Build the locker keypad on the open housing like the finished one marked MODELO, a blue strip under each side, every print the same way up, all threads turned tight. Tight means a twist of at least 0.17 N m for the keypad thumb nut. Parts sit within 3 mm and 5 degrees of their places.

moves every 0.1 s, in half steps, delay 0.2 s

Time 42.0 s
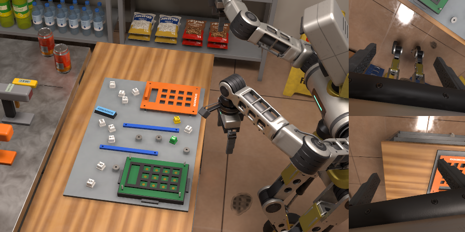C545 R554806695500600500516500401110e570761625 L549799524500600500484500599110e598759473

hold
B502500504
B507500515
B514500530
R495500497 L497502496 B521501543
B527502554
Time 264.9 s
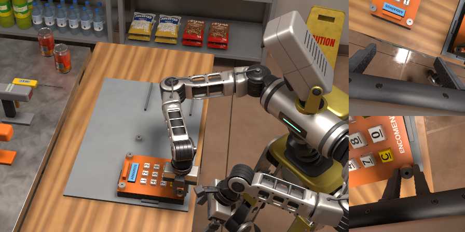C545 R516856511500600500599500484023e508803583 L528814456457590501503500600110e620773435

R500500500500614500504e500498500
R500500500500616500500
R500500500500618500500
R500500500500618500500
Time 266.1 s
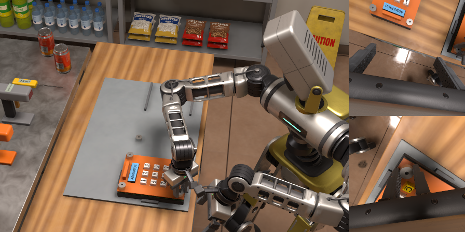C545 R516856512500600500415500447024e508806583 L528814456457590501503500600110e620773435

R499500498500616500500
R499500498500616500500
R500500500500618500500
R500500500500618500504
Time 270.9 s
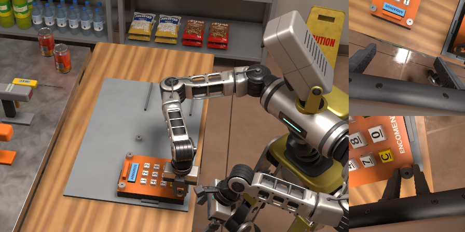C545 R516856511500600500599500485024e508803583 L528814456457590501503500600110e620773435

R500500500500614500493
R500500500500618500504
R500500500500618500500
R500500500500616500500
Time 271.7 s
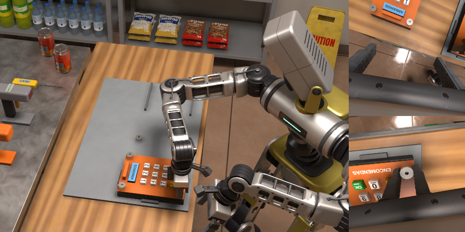C545 R516856511500600500489500401024e508805583 L528814456457590501503500600110e620773435

R500500500500616500500
R499500498500616500500
R499500498500618500500e500502500
R499500498500618500500
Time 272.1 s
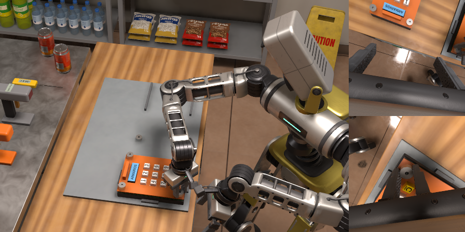C545 R516856512500600500416500446024e508807583 L528814456457590501503500600110e620773435

R499500498500616500500
R499500498500616500500
R500500500500618500500
R501500502500618500500
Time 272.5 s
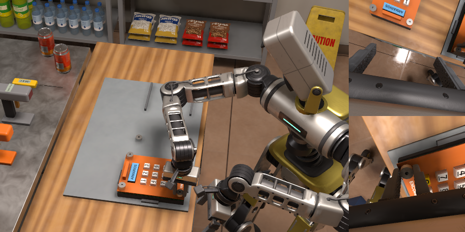C545 R516856511500600500405500532024e509808583 L528814456457590501503500600110e620773435

R500500500500616500504
R500500500500616500500
R502500499500616500500
R502500499500616500500
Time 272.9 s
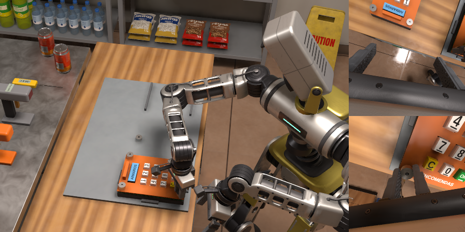C545 R516856511500600500465500594023e509810583 L528814456457590501503500600110e620773435

R502500499500618500500
R502500499500616500500
R501500498500602500500
R501500498500584500500
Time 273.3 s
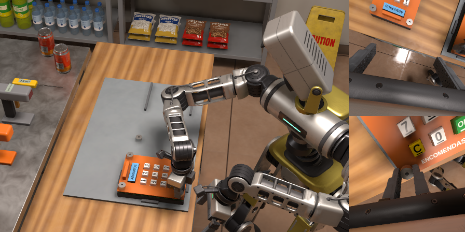C545 R516856512500600500551500586023e510813582 L528814456457590501503500600110e620773435

R501500498500550500500
hold
hold
hold
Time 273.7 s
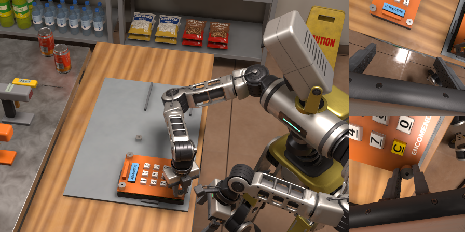C545 R516856512500600500591500541023e511815582 L528814456457590501503500600110e620773435

R499500498499490498510
R499500498499474498508
R499500498500438500500
R500500500500402500500
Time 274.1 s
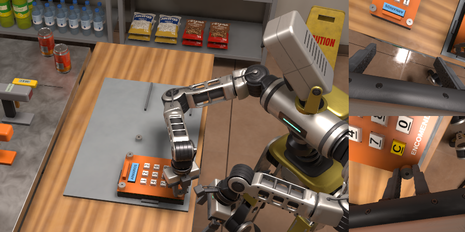C545 R516856512500600500591500542024e511815582 L528814456457590501503500600110e620773435

R500500500498388501500
R500500500498386501500
R500500500500386500500
R500500500500384500500
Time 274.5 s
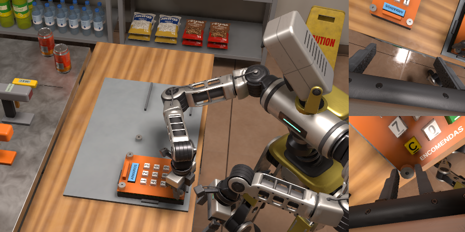C545 R516856511500600500547500588031e510813582 L528814456457590501503500600110e620773435

R500500500500384500500
R500500500500386500500
R500500500500386500500
R500500500500386500500
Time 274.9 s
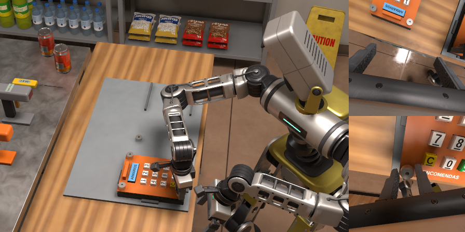C545 R516856511500600500462500593031e509811583 L528814456457590501503500600110e620773435

R500500500500386500500
R500500500500384500500
R500500500500384500500
R500500500498386501500
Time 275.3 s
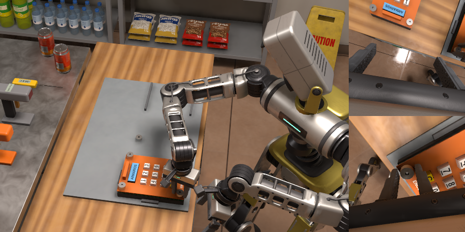C545 R516856511500600500405500531031e509809583 L528814456457590501503500600110e620773435

R500500500500386500500
R500500500500386500500
R500498500500384500500
R498498501500386500500
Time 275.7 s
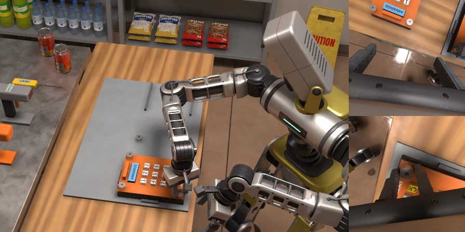C545 R516856511500600500416500446031e508807583 L528814456457590501503500600110e620773435

R500500500500400500500
R500502500500420500482
hold
R500500500500508500500
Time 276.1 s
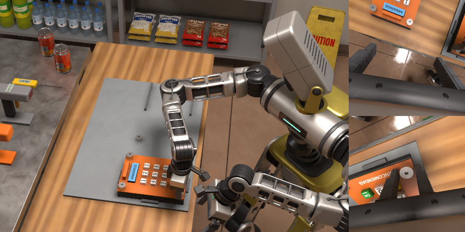C545 R516856511500600500483500402031e508805583 L528814456457590501503500600110e620773435

R500500500500558500500e499494498
R500500500500596500500
R500500500500610500500
R500500500500612500500
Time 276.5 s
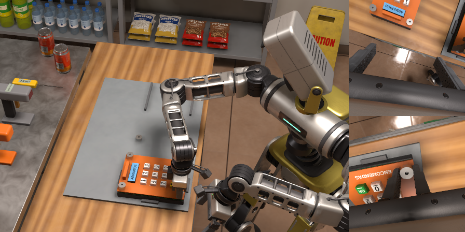C545 R516856511500600500481500402024e508804583 L528814456457590501503500600110e620773435

R499500498500614500500
R499500498500614500500
R499500498500612500500
R499500498500612500500
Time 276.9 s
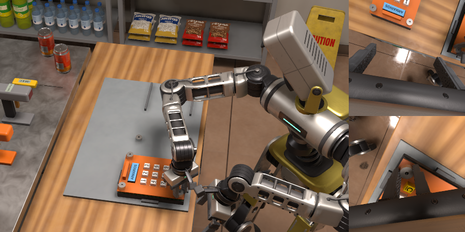C545 R516856512500600500413500450024e508806583 L528814456457590501503500600110e620773435

R499500498500614500500
R499500498498614501500
R499500498498614501500
R499500498500614500500
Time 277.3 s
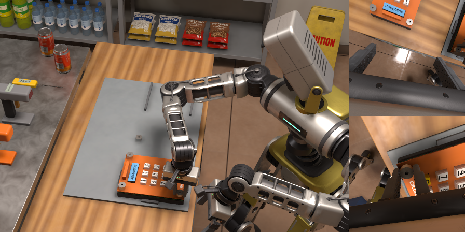C545 R516856512500600501406500533024e509808583 L528814456457590501503500600110e620773435

R499500498500614500500
R499500498500612500500
R498500499500612500500
R498500499500612500500
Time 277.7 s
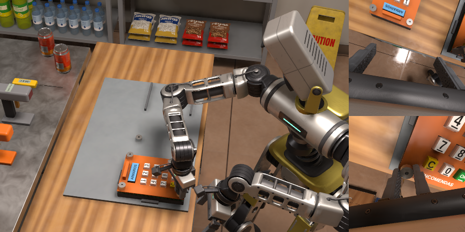C545 R516856511500600500464500593024e509810583 L528814456457590501503500600110e620773435

R500500500500600500500
R502500499500582500500
R503500497500548500500
R501500498500518500500
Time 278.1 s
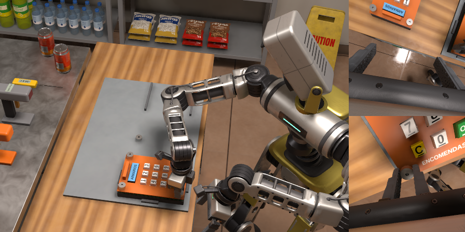C545 R515856512500600500543500590023e510813583 L528814456457590501503500600110e620773435

hold
hold
R501500498500502500510
R501500498500502500508
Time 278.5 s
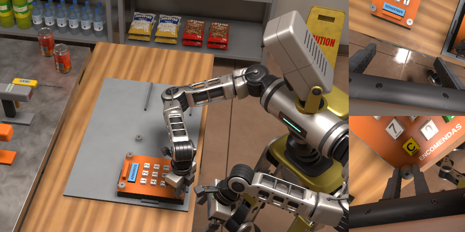C545 R516856512500600500561500579023e510814582 L528814456457590501503500600110e620773435

hold
hold
R499488502
R497468505500496500500
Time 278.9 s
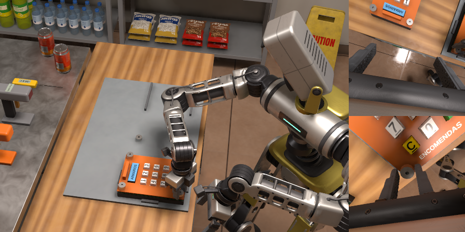C545 R516856511500600500562500578031e510814582 L528814456457590501503500600110e620773435

R489460520500488500500
R477466542500474500500e488462545
R462478570500458500500e491458574
R451490594500444500500e500470600
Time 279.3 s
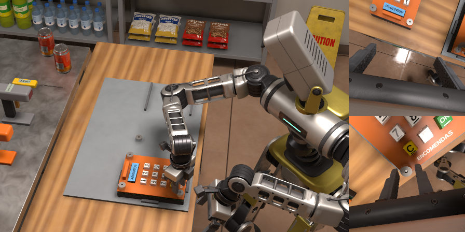C545 R514850514500600500557500582031e509811583 L528814456457590501503500600110e620773435

R443498604499434498508
R439502610500432500500
R439502610500432500500
R441500609502430499500
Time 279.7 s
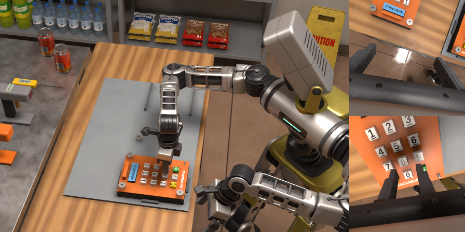C545 R503848535500600500516500599039e509804604 L528814456457590501503500600110e620773435

R441500609500430500500
R439500610500432500500
R440504607501432502500
R445508602501436502500
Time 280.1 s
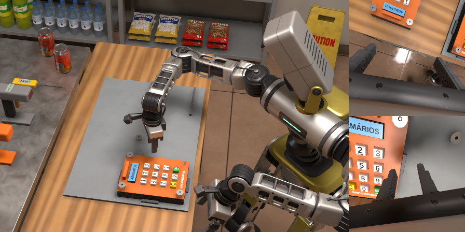C545 R489848560500600499465501594039e517800624 L528814456457590501503500600110e620773435

R454514583500448500500
R468524555502464499500
R484524530502478501500
R495512512
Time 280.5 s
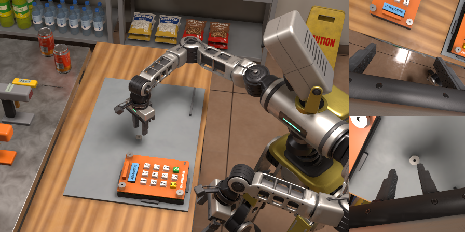C545 R478850580500600499429501571039e524797635 L528814456457590501503500600110e620773435

R499502502500498500500
hold
hold
R500506500500480500500
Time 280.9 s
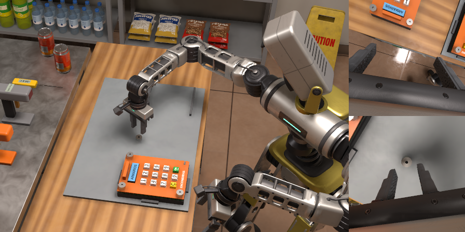C545 R477853583500600500424500565039e525797637 L528814456457590501503500600110e620773435

R500516500500458500500
R500528500500456500500
R499538498500462500500
R500542500500476500500
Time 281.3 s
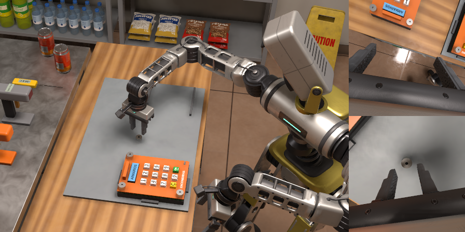C545 R477855583500600500413500549039e525797637 L528814456457590501503500600110e620773435

R502540499
R502528499
R500516500500500500461
hold
